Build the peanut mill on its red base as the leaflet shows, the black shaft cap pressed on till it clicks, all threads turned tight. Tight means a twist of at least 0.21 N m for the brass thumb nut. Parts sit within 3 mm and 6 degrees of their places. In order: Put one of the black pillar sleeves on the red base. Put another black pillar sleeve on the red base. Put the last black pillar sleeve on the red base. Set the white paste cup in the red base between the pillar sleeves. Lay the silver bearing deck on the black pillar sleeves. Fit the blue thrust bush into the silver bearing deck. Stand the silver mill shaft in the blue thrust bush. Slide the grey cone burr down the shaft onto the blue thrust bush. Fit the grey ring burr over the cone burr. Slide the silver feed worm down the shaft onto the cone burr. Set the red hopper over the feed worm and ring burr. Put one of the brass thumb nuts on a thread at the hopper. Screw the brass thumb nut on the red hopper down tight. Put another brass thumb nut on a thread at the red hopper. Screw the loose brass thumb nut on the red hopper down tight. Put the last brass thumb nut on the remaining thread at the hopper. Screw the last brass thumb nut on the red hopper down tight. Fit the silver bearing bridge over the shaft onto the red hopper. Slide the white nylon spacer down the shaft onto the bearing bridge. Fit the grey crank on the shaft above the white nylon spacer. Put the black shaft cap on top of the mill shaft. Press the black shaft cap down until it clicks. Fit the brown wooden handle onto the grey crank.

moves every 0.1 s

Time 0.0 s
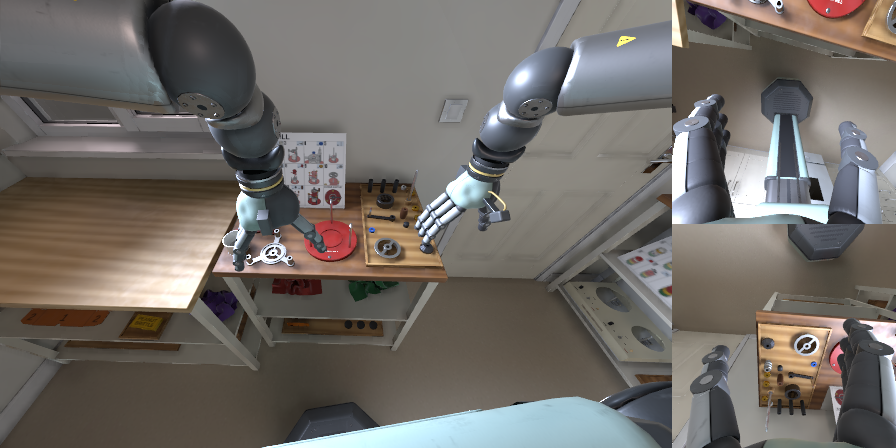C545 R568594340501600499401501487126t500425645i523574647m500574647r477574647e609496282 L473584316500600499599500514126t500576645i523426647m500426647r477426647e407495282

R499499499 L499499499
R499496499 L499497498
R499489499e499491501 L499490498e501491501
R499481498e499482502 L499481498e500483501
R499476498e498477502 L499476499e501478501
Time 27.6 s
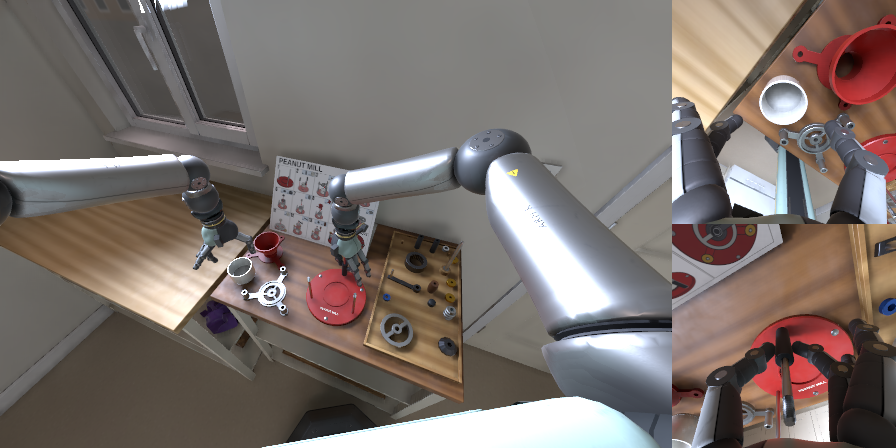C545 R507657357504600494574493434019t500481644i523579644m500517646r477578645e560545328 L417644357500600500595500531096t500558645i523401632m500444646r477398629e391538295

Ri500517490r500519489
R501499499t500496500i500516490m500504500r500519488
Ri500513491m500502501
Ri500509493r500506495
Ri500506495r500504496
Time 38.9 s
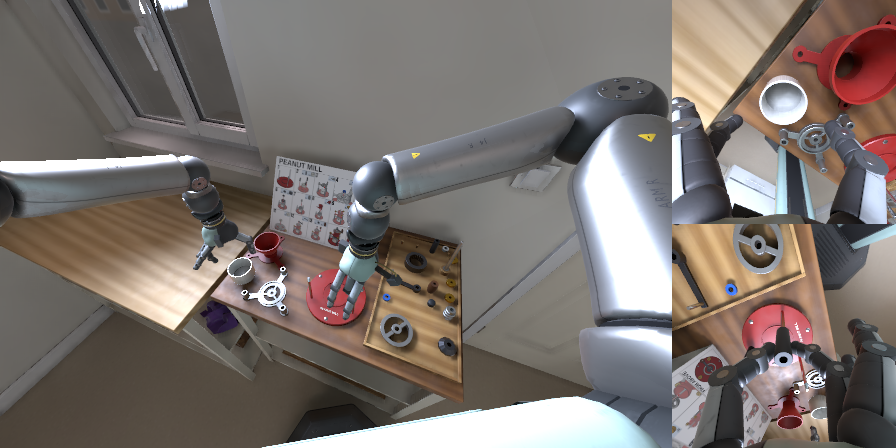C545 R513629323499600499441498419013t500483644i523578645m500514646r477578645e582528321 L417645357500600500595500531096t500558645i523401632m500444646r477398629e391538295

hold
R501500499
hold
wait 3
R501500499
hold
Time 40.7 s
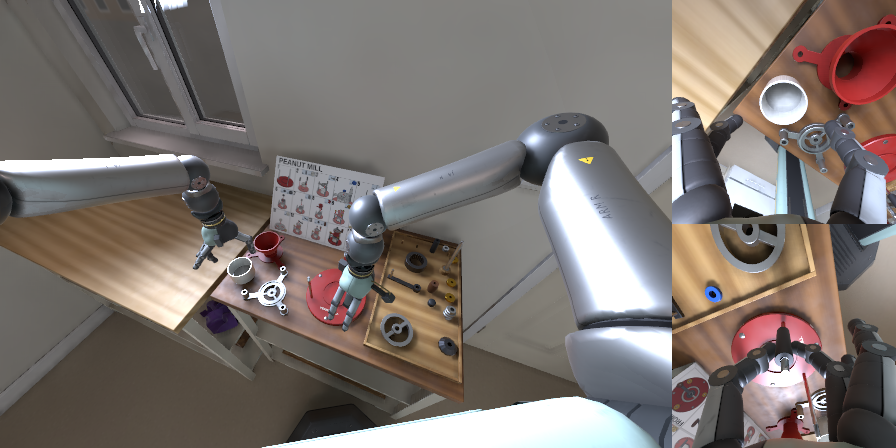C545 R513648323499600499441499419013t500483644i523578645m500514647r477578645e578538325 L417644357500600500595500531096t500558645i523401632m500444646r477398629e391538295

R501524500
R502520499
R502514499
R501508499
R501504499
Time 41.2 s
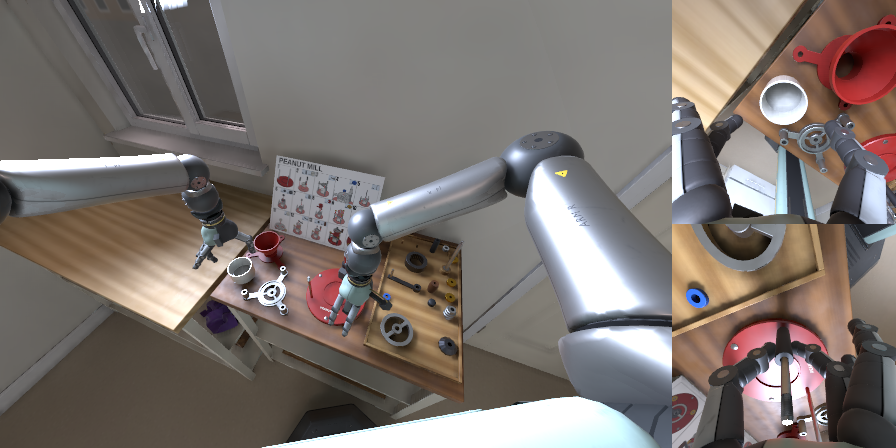C545 R513657323499600499441499419013t500483644i523578645m500514647r477578645e577545326 L417644357500600500595500531096t500558645i523401632m500444646r477398629e391538295

hold
R502500499
hold
Rt500509496m500486494
Rt500503499m500495499
Rt500499500m500500501
Rm500501500
R501500499t500499500
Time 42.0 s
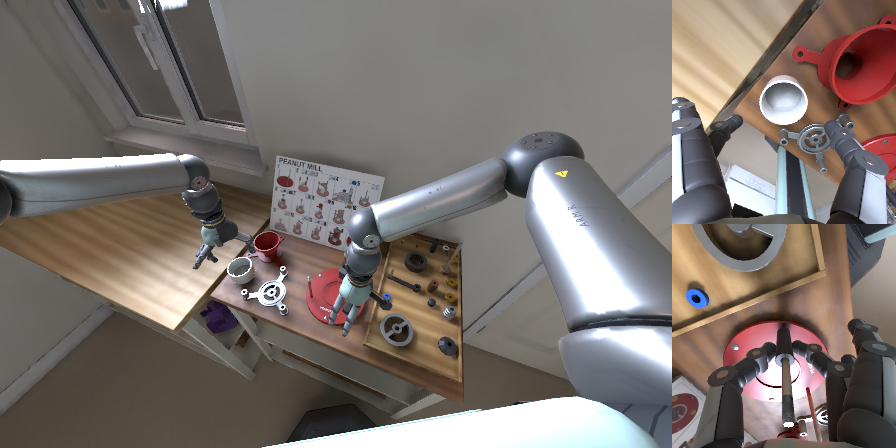C545 R513657323499600499441499419016t500483644i523578645m500516648r477578645e577545326 L417644357500600500595500531096t500558645i523401632m500444646r477398629e391538295

Rt500499500m500500499
Rt500496500i500502499m500502499r500502499
Rt500492500i500509495m500507499r500509496
Ri500514492m500509499r500513493
Ri500514492m500506500r500517490
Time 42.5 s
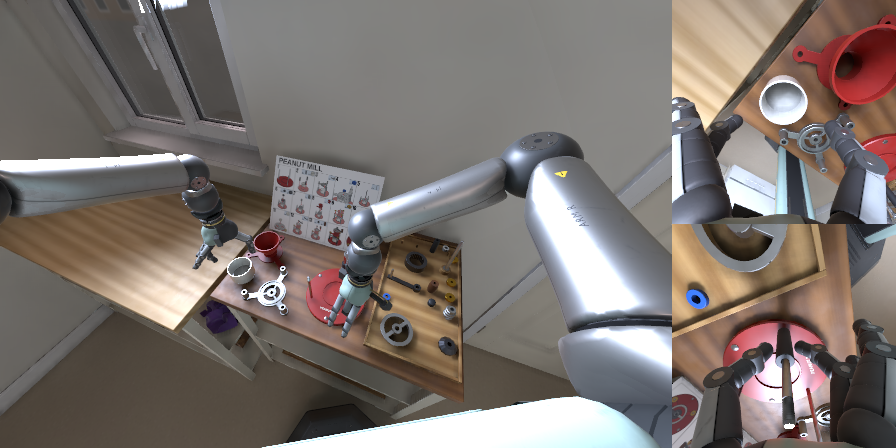C545 R513657323499600499441499419027t500477644i523584641m500522646r477585642e577545326 L417644357500600500595500531096t500558645i523401632m500444646r477398629e391538295

Ri500516490r500516490
Ri500512492r500512491
Ri500508493r500507494
Ri500504497r500504497
hold
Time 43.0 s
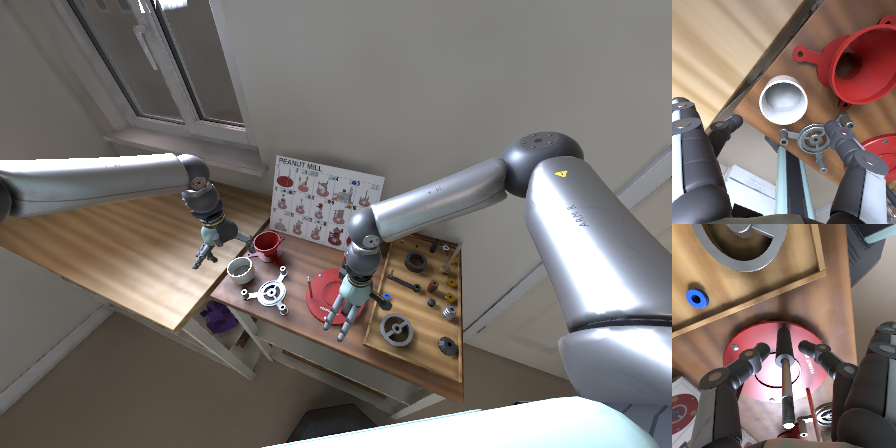C545 R513657323499600499441499419032t500474644i523600632m500525646r477601630e577545326 L417644357500600500595500531096t500558645i523401632m500444646r477398629e391538295

Ri500503497r500501499
Ri500502498
R501498499i500501499
R501491499r500502498
R500481499r500502498
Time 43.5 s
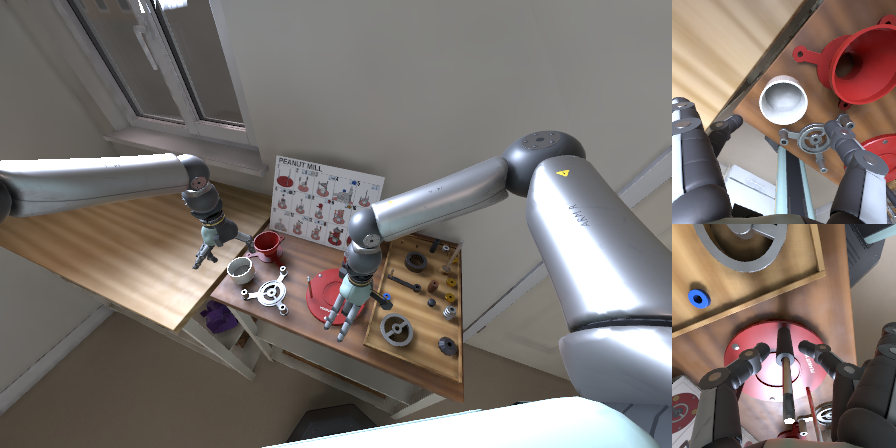C545 R513655323499600499441499419032t500474644i523603629m500525646r477598633e577544326 L417644357500600500595500531096t500558645i523401632m500444646r477398629e391538295

R500466499
R501454499
R502447499r500502498e508465491
R505448502
R516458511500502499500
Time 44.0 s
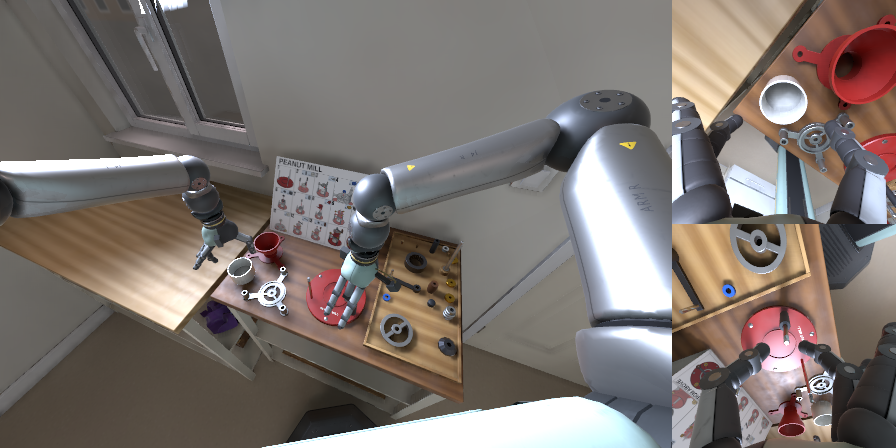C545 R514632324499600500441499419032t500474644i523603629m500525646r477596635e582530322 L417645357500600500595500531096t500558645i523401632m500444646r477398629e391538296

R529470521500503499500
R538487528500503500500
R543501531500504500500r500507494
R543508531500504500500e525507489
R543509531500504499500e521506490
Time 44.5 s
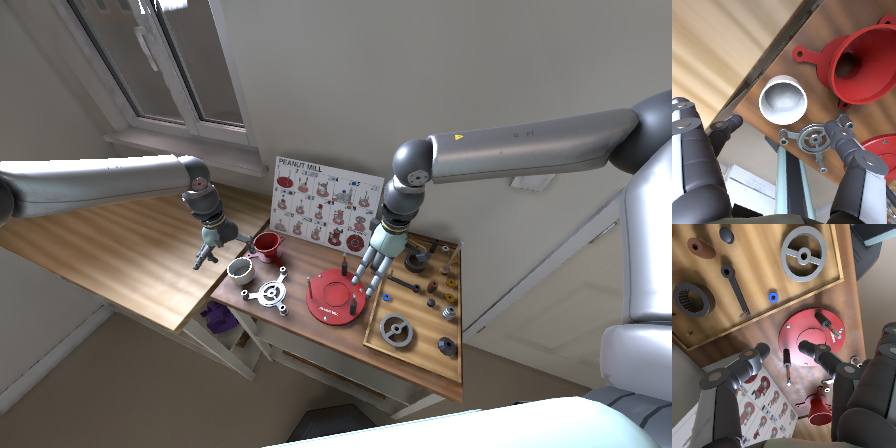C545 R534626339499600499436499424032t500474644i523603629m500525646r477599632e599528314 L417645357500600500595500531096t500558645i523401632m500444646r477398629e390538295

R542509531501504499500e518507491
R542509531501504499500e517508492
R543509531501504499500e513508494
R543509531501504499500e510509496
R543509531501504499500e506507498
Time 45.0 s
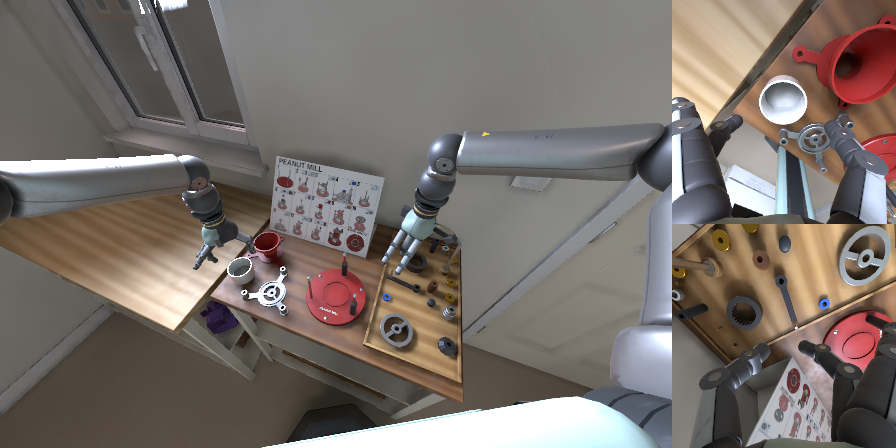C545 R557631356500600499430499429032t500474644i523603629m500525646r477602630e608532309 L417644357500600500595500531096t500558645i523401632m500444646r477398629e390538295

R543509531501504499500e502505500
R543508531501504499500
R542508531501504500500
R541510530501504500500e495517508
R540512528501504499500t500499500e491518511
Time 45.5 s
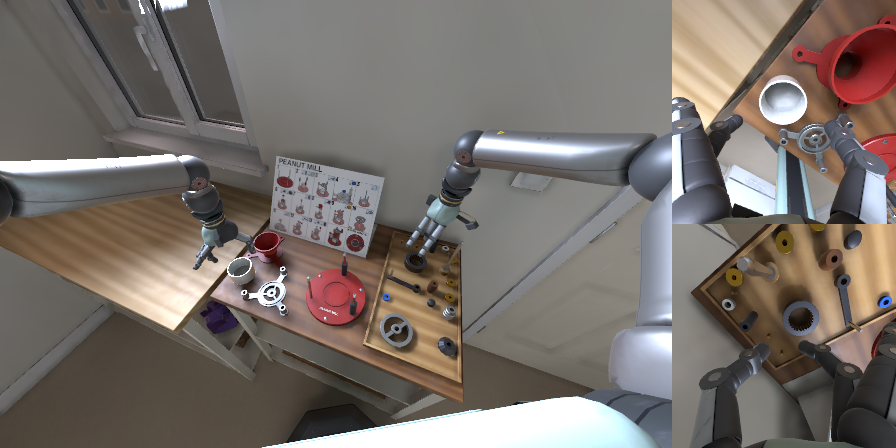C545 R580637374499600500425499434032t500474644i523603629m500525646r477602630e608537310 L417644357500600500595500531096t500558645i523401632m500444646r477398629e390538295

R533516523501503499500e488516512
R523519517501502499500e489520511
R512517508
R504511501
R499504499
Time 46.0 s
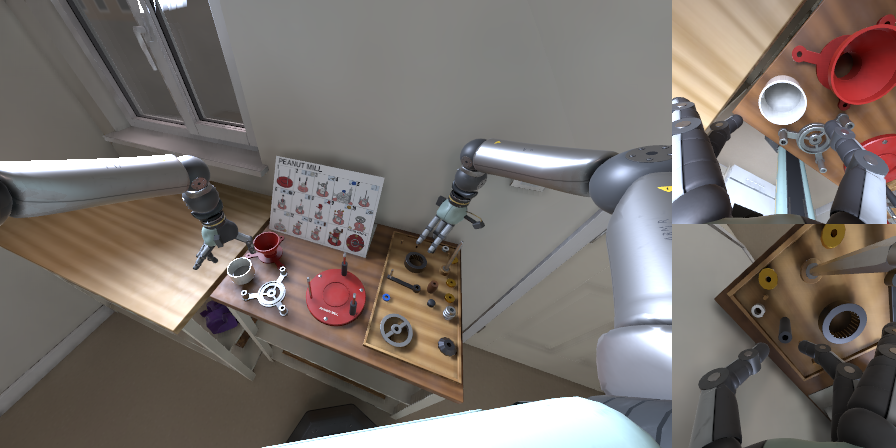C545 R591646382500600500422500437033t500473644i523603629m500525646r477602630e605545313 L417644357500600500595500531096t500558645i523401632m500444646r477398629e390538295

R499501498
R499500498
hold
hold
hold
hold
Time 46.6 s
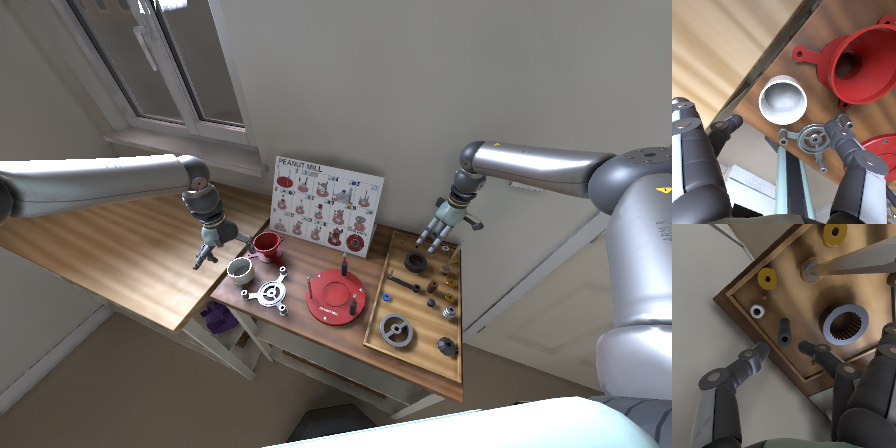C545 R591647382500600500422500437033t500473644i523603629m500525646r477602630e605545314 L417644357500600500595500531096t500558645i523401632m500444646r477398629e390538295

hold
R498498498
hold
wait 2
R499505498
R499512498
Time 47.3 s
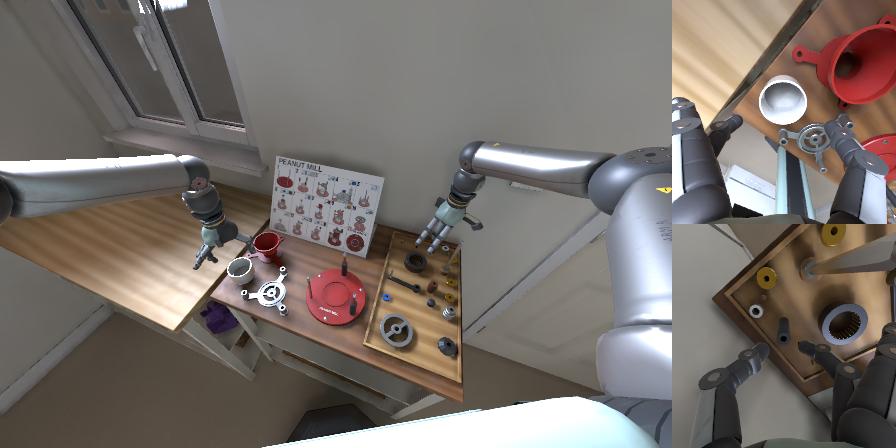C545 R591647382500600500422500437033t500473644i523603629m500525646r477602630e605546314 L417644357500600500595500531096t500558645i523401632m500444646r477398629e390538295

R499519498
R499522499
R499518499
R499510498
R500504498
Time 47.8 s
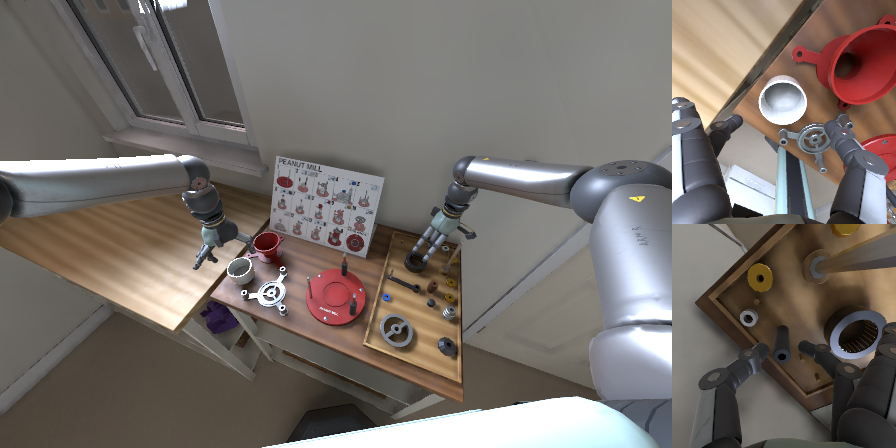C545 R590657382500600500423500437033t500473644i523603629m500525646r477602630e603551315 L417644357500600500595500531096t500558645i523401632m500444646r477398629e390538295

hold
hold
Rt500501500m500499500
Rt500504500m500495500
Rt500508500m500492500
Rt500511500m500489500
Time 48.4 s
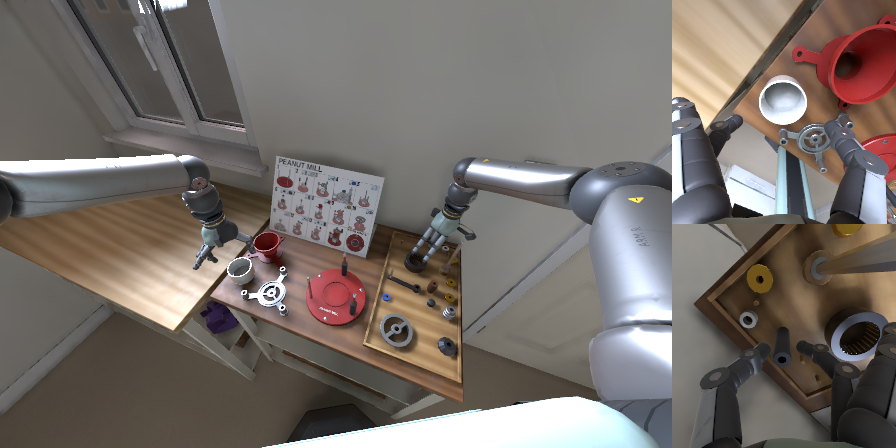C545 R590658382500600500423500437027t500476644i523603629m500521646r477602630e604551315 L417644357500600500595500531096t500558645i523401632m500444646r477398629e390538295

Rt500503501m500499500r500501499
Rt500504499i500498502m500493498r500499500
Rt500508497i500494505m500487495r500497502
Rt500513495m500480492r500494505
Ri500494505r500494504
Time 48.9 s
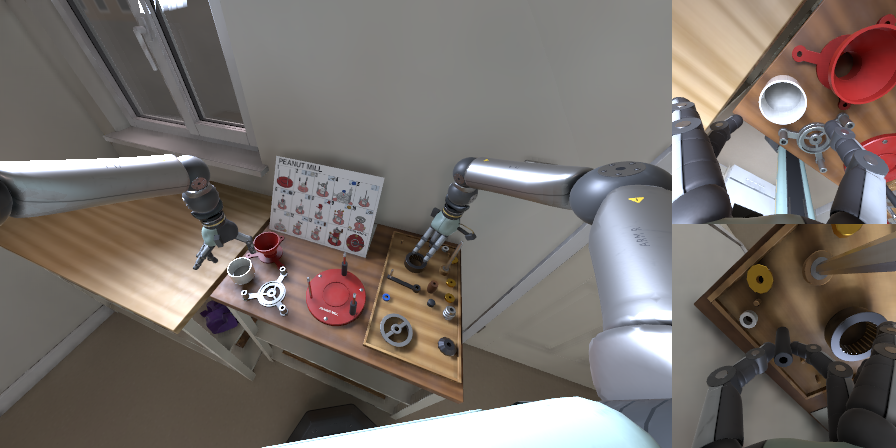C545 R590657382500600500423500437014t500482644i523598633m500514645r477596635e604551315 L417644357500600500595500531096t500558645i523401632m500444646r477398629e390538295

Ri500494505r500495503
Ri500494505r500497502
Ri500493505r500499500
hold
R499498499
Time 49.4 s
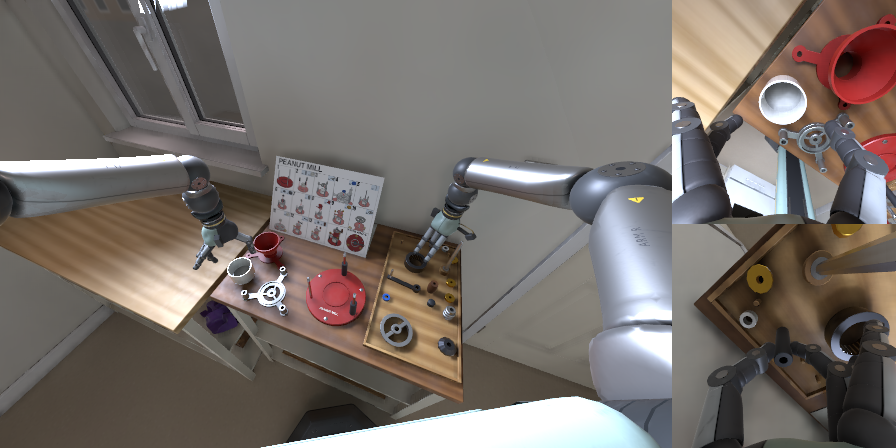C545 R590658382500600500423500437013t500483644i523590639m500513645r477586642e604551315 L417644357500600500595500531096t500558645i523401632m500444646r477398629e390538295

R499492499i500497502r500503498
R498485498i500496502
R494478496500502500500
R487474493500505500500
R474475488500510500500i500496502
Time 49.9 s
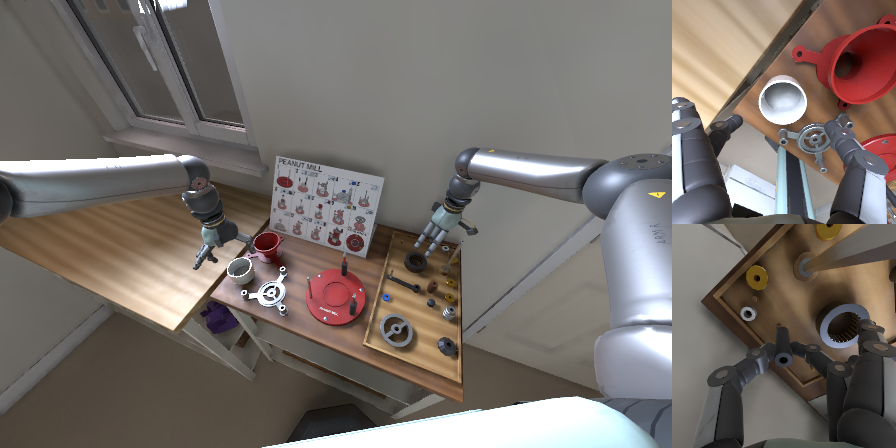C545 R588649380500600500420500440013t500483644i523585642m500513645r477585642e605547314 L417644357500600500595500531096t500558645i523401632m500444646r477398629e390538295

R462478483500515501500
R455482481500517501500i500496502
R453485480499518501500
R453487480499518501500i500497501
R453487480500518501500e486491508
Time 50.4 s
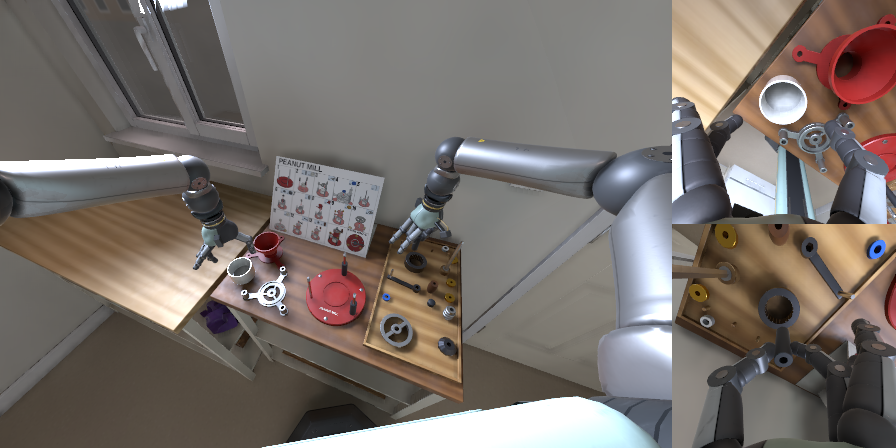C545 R565640371500600500406500467013t500483644i523581644m500513645r477585642e606545313 L417644357500600500595500531096t500558645i523401632m500444646r477398629e390538295

R454487480500518501500i500497501e483486509
R454487480499518501500e480485510
R455487479499517501500e478486510
R455487479499518501500e478491510
R454487480500518501500e476491510
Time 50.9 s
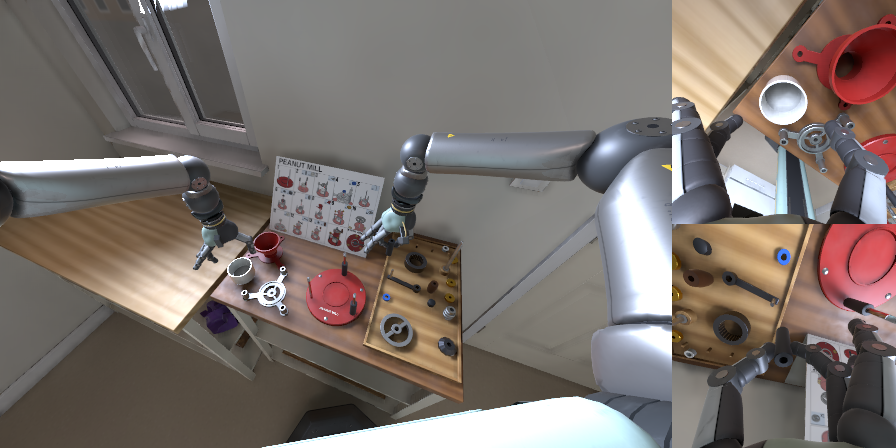C545 R540633361499600501400499500013t500483644i523578645m500513645r477586642e596537318 L417645357500600500595500531096t500558645i523401632m500444646r477398629e391538295

R454487480500518501500e472487510
R454487480500518501500e469488510
R455487480499518501500e466487509
R455487480499518501500e465488508
R455487480500518501500e464494508
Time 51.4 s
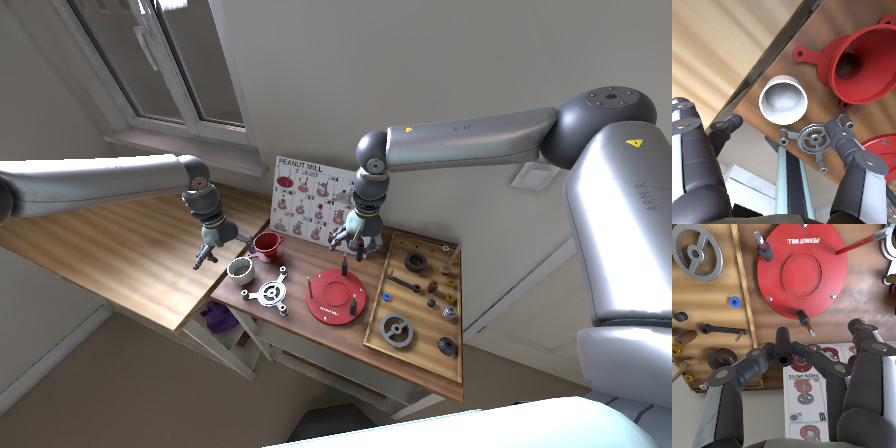C545 R515627350499600502406499534013t500483644i523578645m500513645r477586642e580530322 L417645357500600500595500531096t500558645i523401632m500444646r477398629e391538295

R455487480500518501500e464490505
R455487480500518501500e460487503
R455488480500518501500e459491502
R457490480500517501500
R462495483500515500500
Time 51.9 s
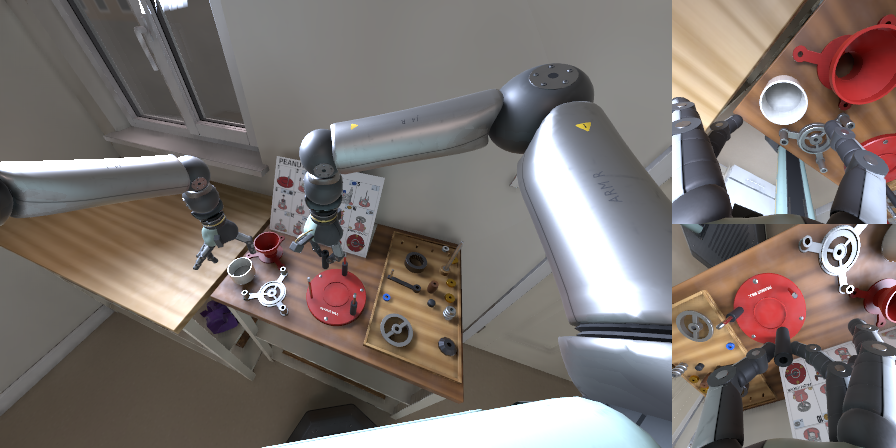C545 R490621340499600503422497563013t500483644i523578645m500513645r477586642e560525324 L417645357500600500595500531096t500558645i523401632m500444646r477398629e391538295

R470501487500512500500
R484507492500507501500
R496508497
R502505499
hold
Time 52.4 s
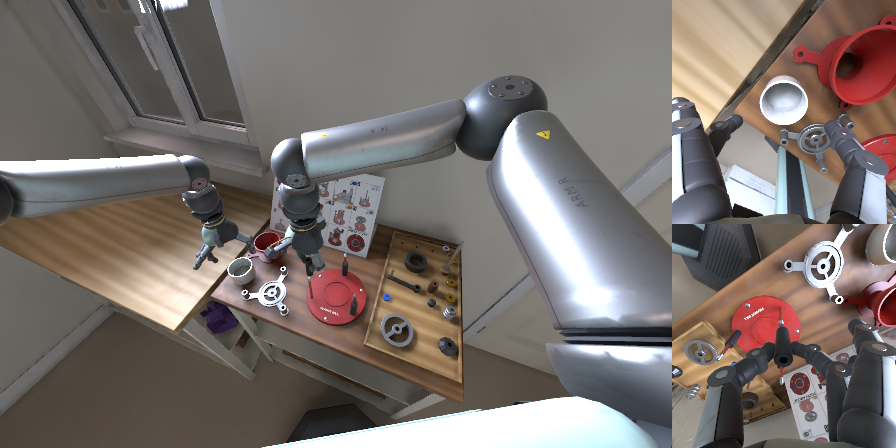C545 R481623337499600503430497572013t500483644i523578645m500513645r477586642e552528325 L417645357500600500595500531096t500558645i523401632m500444646r477398629e391538295

hold
hold
hold
hold
R503500499
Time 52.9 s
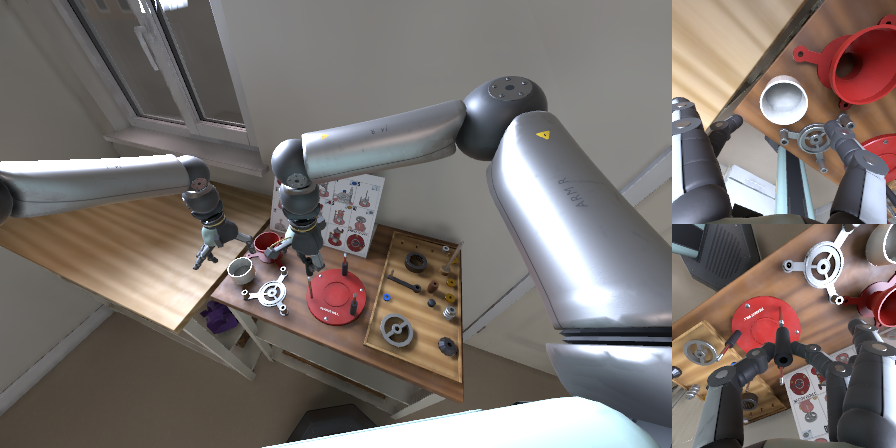C545 R481623337499600503430497571013t500483644i523578645m500513645r477586642e552528325 L417645357500600500595500531096t500558645i523401632m500444646r477398629e391538295

R504500500
hold
hold
hold
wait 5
R498501496500501499500
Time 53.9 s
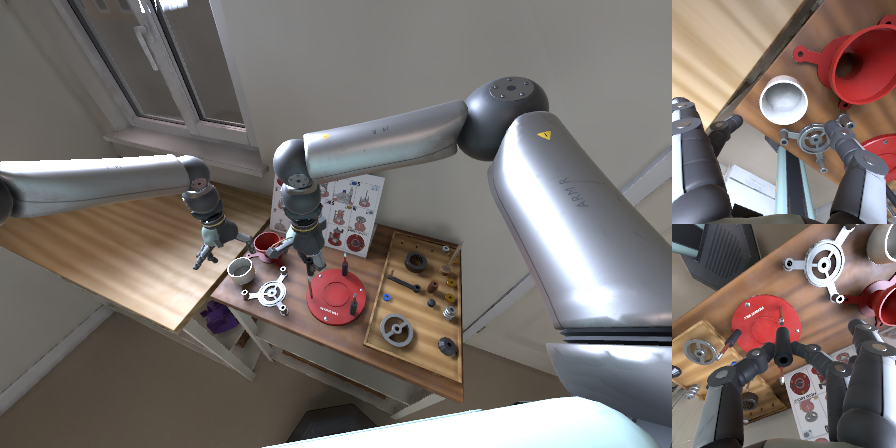C545 R482624337499600503430497571013t500483644i523578645m500513645r477586642e552528325 L417645357500600500595500531096t500558645i523401632m500444646r477398629e391538295

R495503494501500498500
R495505494501500498500
R498506496
R501506498
R502506500
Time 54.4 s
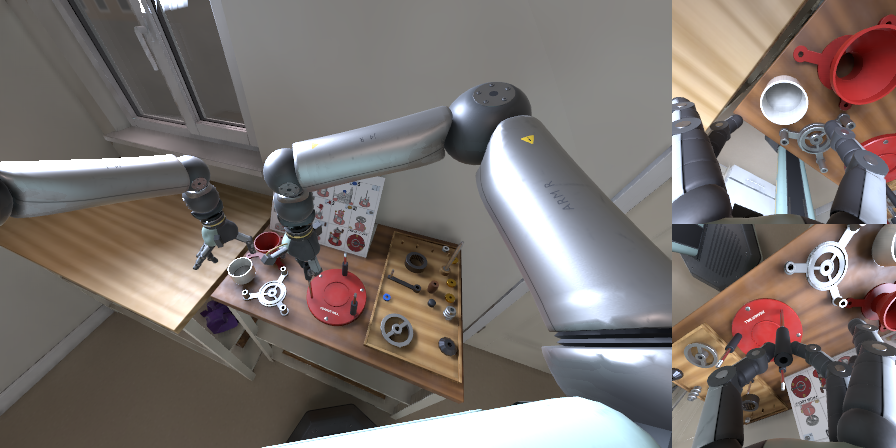C545 R480627335502600504430498572013t500483644i523578645m500513645r477586642e548530325 L417645357501600500595500531096t500558645i523401632m500444646r477398629e391538295

R502506500
R501505499
hold
hold
hold
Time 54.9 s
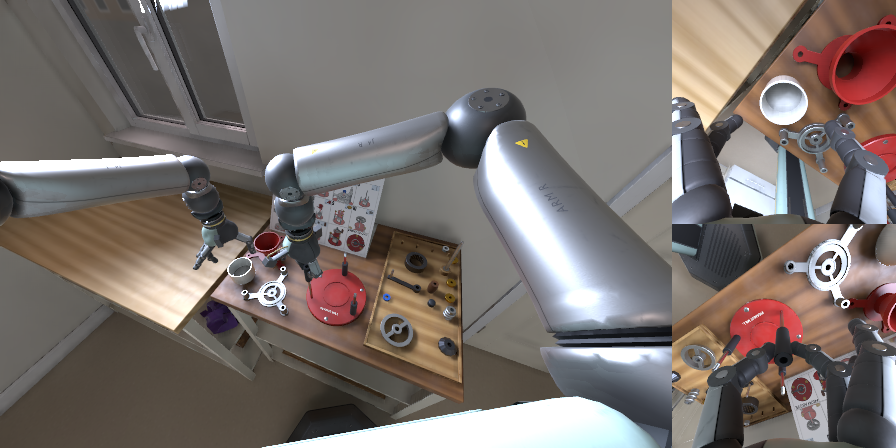C545 R480629335501600504430498572013t500483644i523578645m500513645r477586642e548531325 L417645357500600500595500531096t500558645i523401632m500444646r477398629e391538295

R502505499
R502513499e496506501
R501520499
R501525499
R501528498
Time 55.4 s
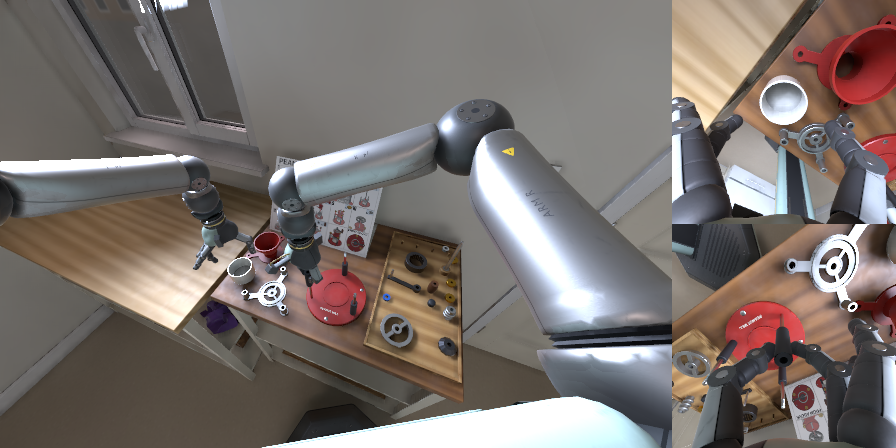C545 R480638335502600504430498572013t500483644i523578645m500513645r477586642e546536326 L417645357500600500595500531096t500558645i523401632m500444646r477398629e391538295

R501527499
R502528499
R502527499
R501524499e495515501
R501520499e494511500
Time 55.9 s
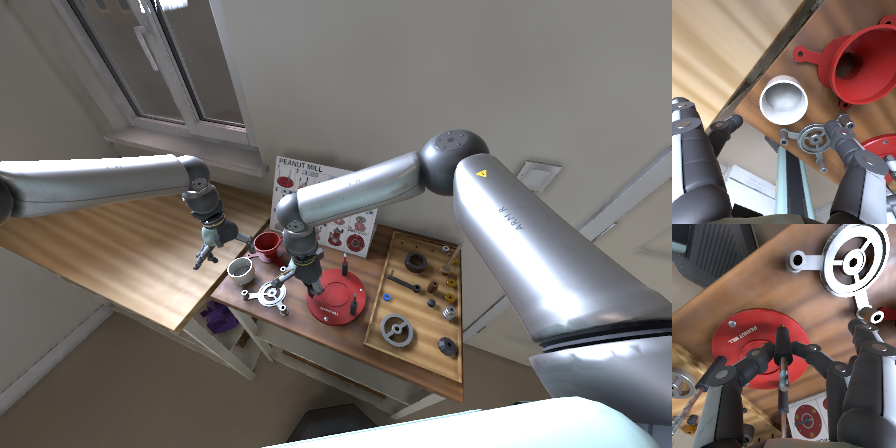C545 R480653335502600504430499572013t500483644i523578645m500513645r477586642e544546327 L417645357500600500595500531096t500558645i523401632m500444646r477398629e391538295

R501514499
R501508499
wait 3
Rt500509497m500487495r500502499
Rt500503499m500496499r500501500
Rt500499500m500501500
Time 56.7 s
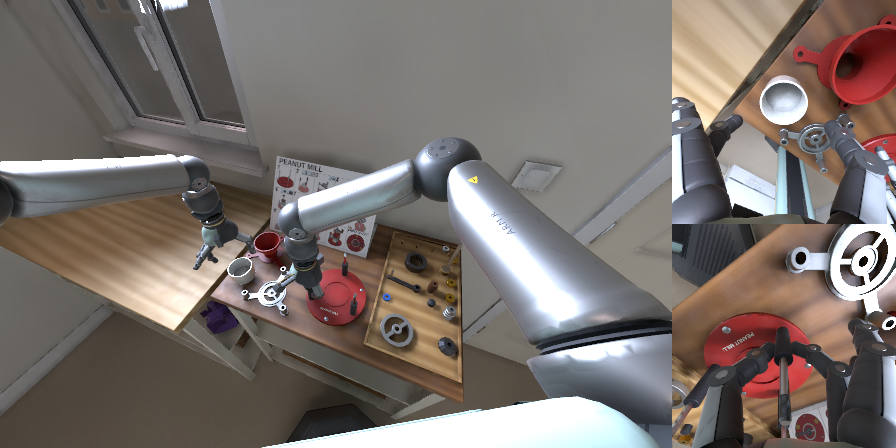C545 R480657335501600504430498572014t500482644i523578645m500514646r477587641e543548327 L417645357500600500595500531096t500558645i523401632m500444646r477398629e391538295

hold
Rt500499500
Rt500499500m500500499
R501500499t500496500i500502499m500503500
Rt500493500i500509495m500508500r500507495
Rt500493500i500514492m500509501r500506496
Rt500496501i500514492m500506501r500511492
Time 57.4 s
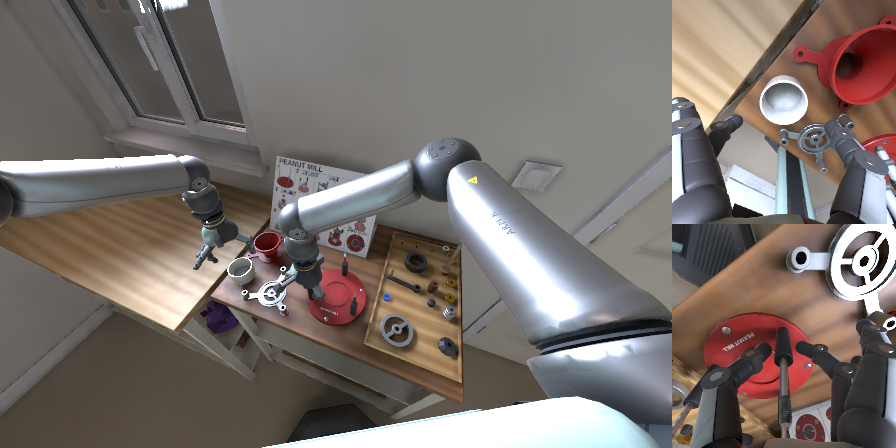C545 R480657335502600504430498572029t500475644i523587640m500522646r477589640e543548327 L417645357500600500595500531096t500558645i523401632m500444646r477398629e391538295

Ri500512492r500509494
Ri500510493r500512490
Ri500508494r500508493
Ri500506496r500507494
Ri500504497
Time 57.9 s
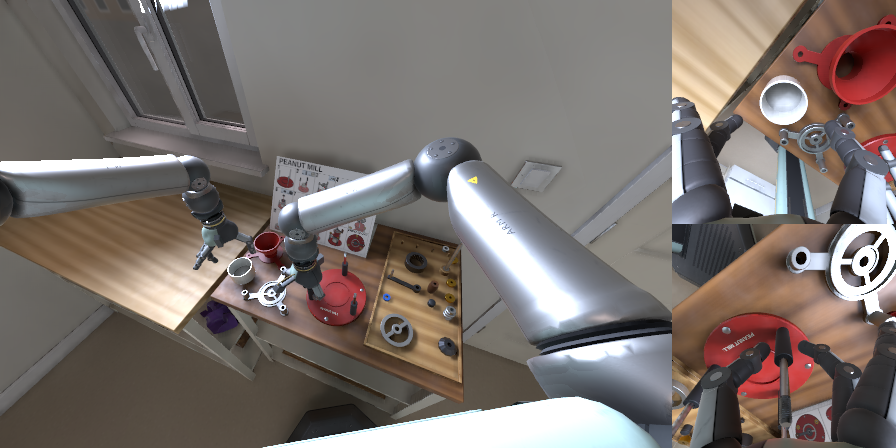C545 R480657335501600504430498572032t500474645i523601631m500524647r477602630e543548327 L417645357500600500595500531096t500558645i523401632m500444646r477398629e391538295

R501498499 L501500499
R501491499i500501499 L501504499500499501500
R501482499 L501508499
R502468499 L501511499
R502456500i500502498 L500513499
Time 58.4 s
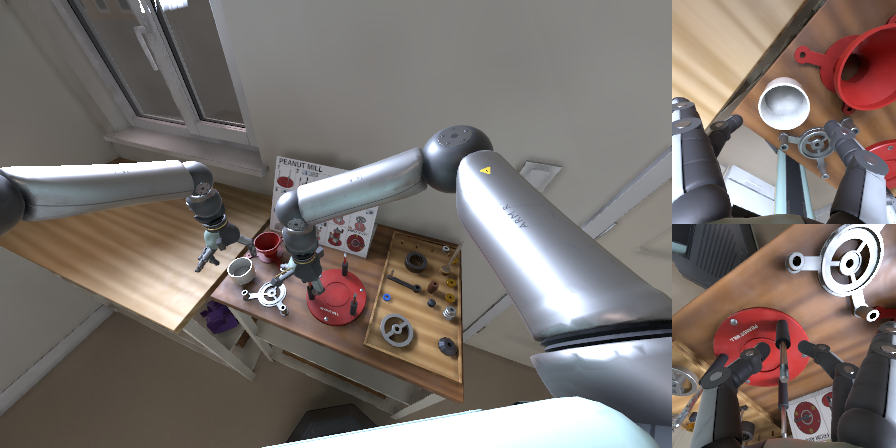C545 R480647335501600504430498572032t500474645i523601631m500524647r477603629e545544327 L417649357500600500595500532096t500558645i523401632m500444646r477398629e392540296

R507451501500497500500e511467496 L500511499
R514452503499493500500 L501507499
R524465507499488500500 L502503499
R533479511500485500500
R537491512500483500500
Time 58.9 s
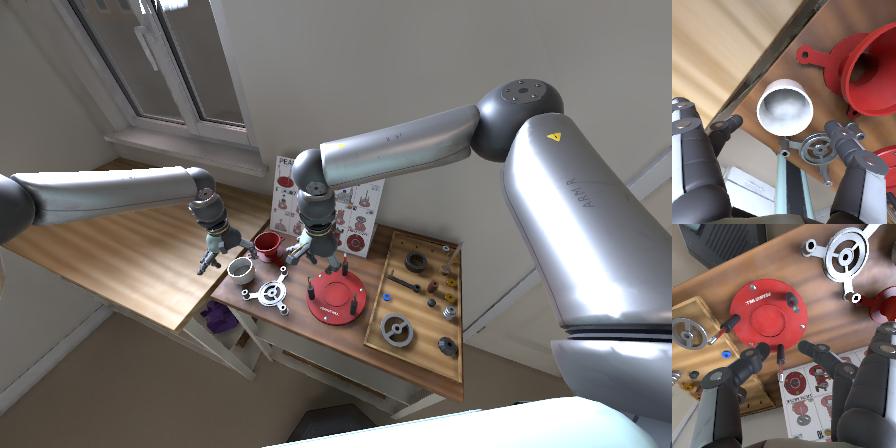C545 R492628340500600504418498557032t500474645i523601631m500524647r477603629e557529325 L417652357500600500595500532096t500558645i523401632m500444646r477398629e392542297

R537497512499482500500
R535501509499482499500e527495496
R533501505500483499500e525494495
R532502501500483500500e526497495
R532502500500482500500
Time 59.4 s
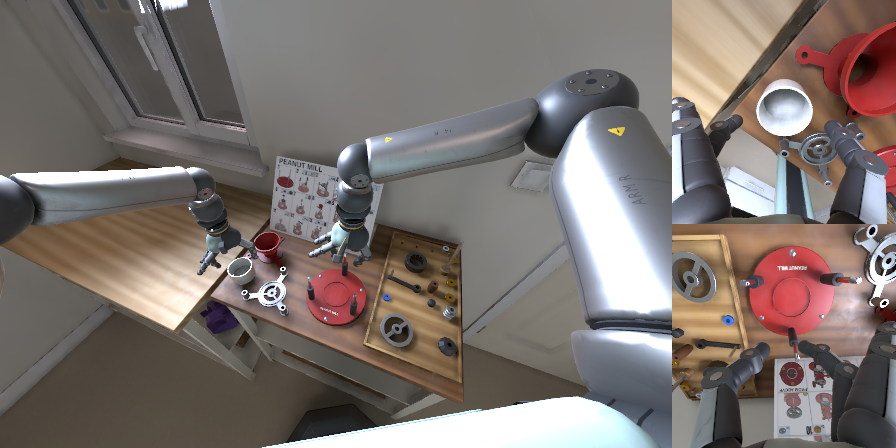C545 R510629343499600502403499526032t500474645i523601631m500524647r477603629e574526323 L417652357500600500595500532096t500558645i523401632m500444646r477398629e392543297

R532502498500482500500
R531502497500482500500
R530501496500482499500
R529501495500483499500
R529501494500483500500e522497490
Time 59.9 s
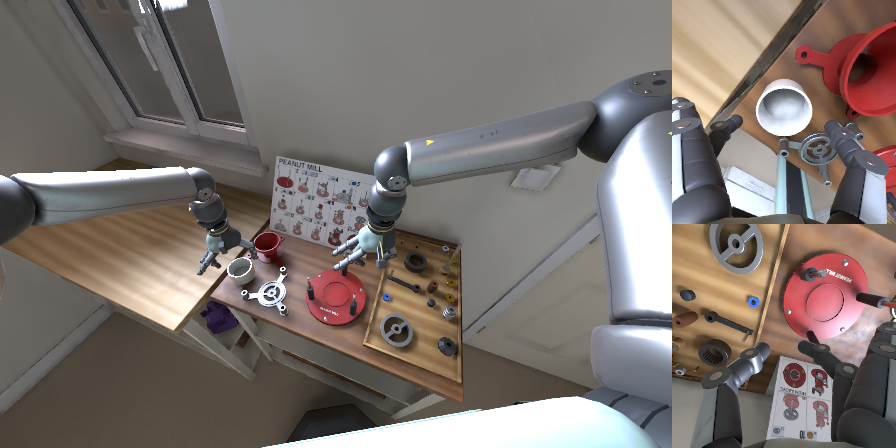C545 R526630342499600501400499492032t500474645i523601631m500524647r477603629e588525318 L417652357500600500595500532096t500558645i523401632m500444646r477398629e392543297

R529502493500482500500
R529501492500482499500
R528502492500482499500
R528501493500482500500e523510489
R529502492500482500500e526511487 L500499499
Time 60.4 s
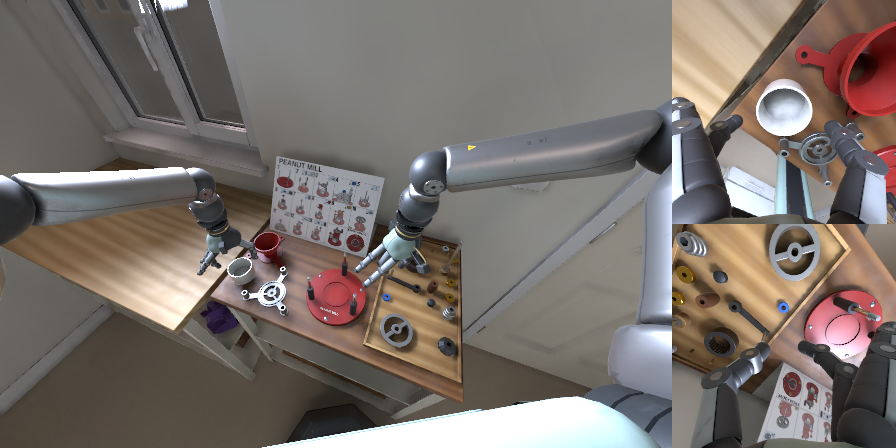C545 R542631338499600501409499458032t500474645i523601631m500524647r477603629e602526311 L417652357500600500595500532096t500558645i523401632m500444646r477398629e392543297

R529502491500483499500e523508487
R528503492500483499500
R527507492500482499500e523514487
R527511493500483499500e521518488
R524521493500485499500
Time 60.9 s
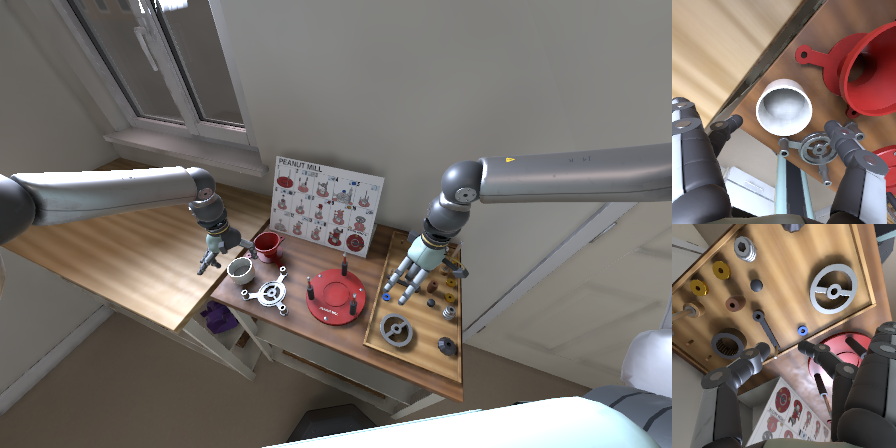C545 R557636335500600500427500431032t500474645i523601631m500524647r477603629e615532303 L416652358500600500595500532096t500558645i523401632m500444646r477398629e391543297

R520530494501487499500e512522495
R513533496501491500500e507526499
R506531498e502525503
R501522499e498519505
R500513499e497513504
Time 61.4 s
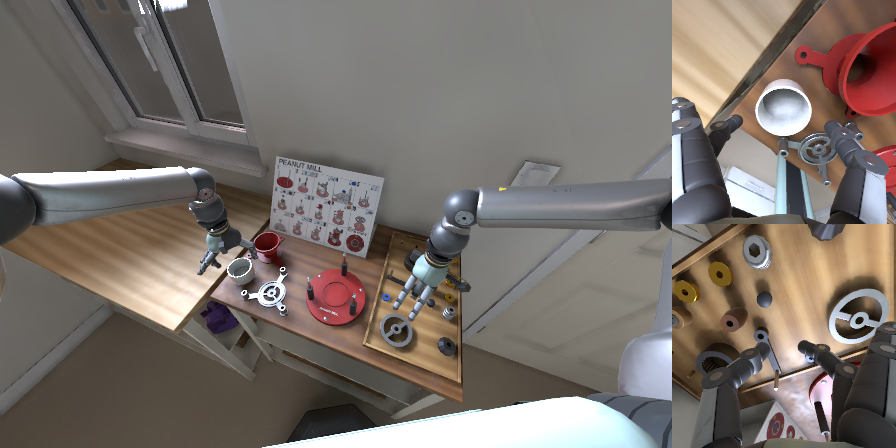C545 R562652333500600500435500424032t500474645i523601631m500524647r477603629e619544302 L416652358500600500595500532096t500558645i523401632m500444646r477398629e391543297

R499505498e500508501
hold
R500499499
hold
hold
Rt500493502m500507502
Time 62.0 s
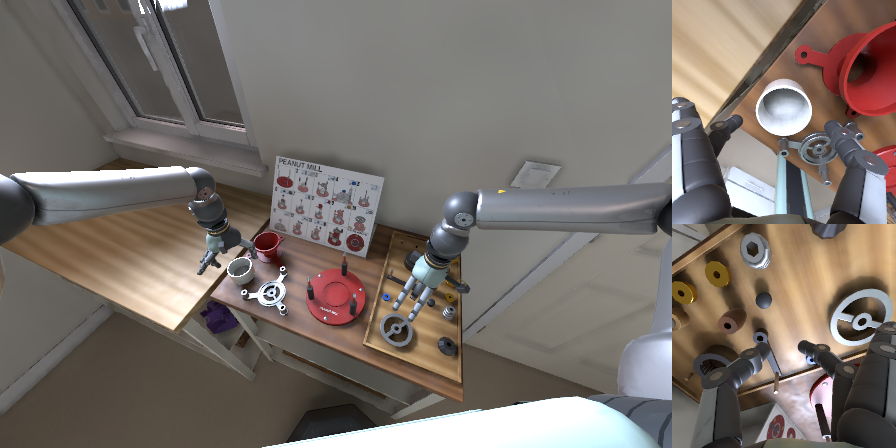C545 R562652333500600500435500424032t500474645i523601631m500524647r477603629e619546302 L416652358500600500595500532096t500558645i523401632m500444646r477398629e391542297

Rt500476504m500523504
Rt500460502m500540502
Rt500459499m500543498
Rt500467496
Rt500480495
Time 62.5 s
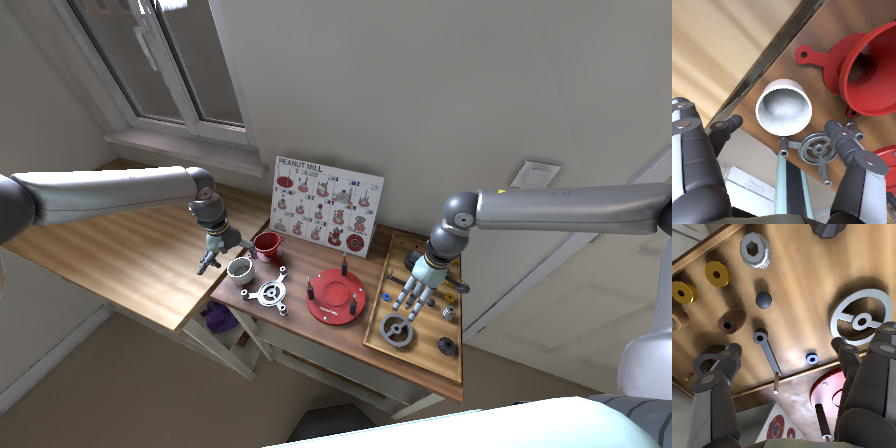C545 R562652333500600500435500424116t500434648i523601631m500568648r477603629e619546302 L416652358500600500595500532096t500558645i523401632m500444646r477398629e391542297

Rt500489497
hold
Rt500498499 L500500499
L500505498500499499500
L499511498
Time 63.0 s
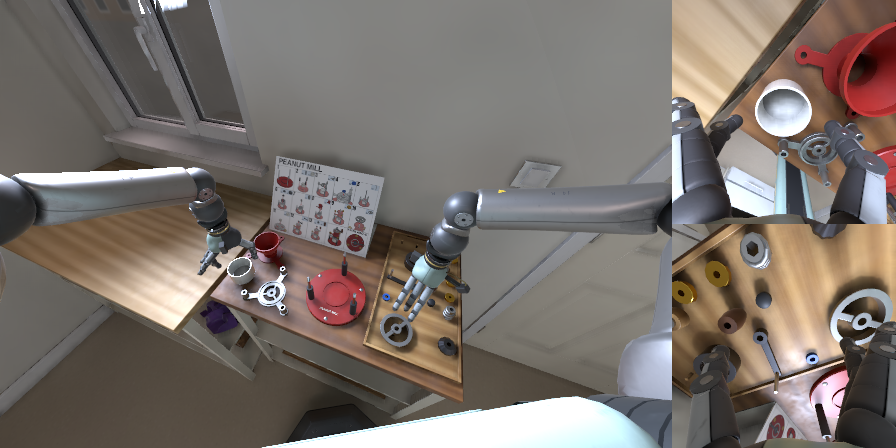C545 R562652333500600500435500424126t500425645i523601631m500573647r477603629e619546302 L417653358500600500595500533096t500558645i523401632m500444646r477398629e391543297

L499517498500499500500e501516503
L499519499e501522503
L499516499e501518503
L499510499e503509503
L500504499
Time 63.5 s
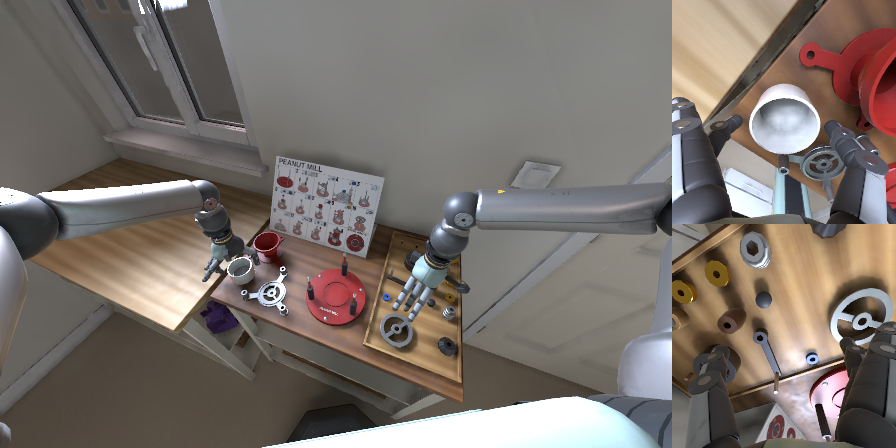C545 R562652333500600500435500424126t500425645i523601631m500573647r477603629e620546302 L416662357500600500594500533096t500558645i523401632m500444646r477398629e392551298

hold
hold
Lt500498500i500497497m500502500
Lt500495500m500506500
Lt500491500m500509500
Lt500489500m500511500
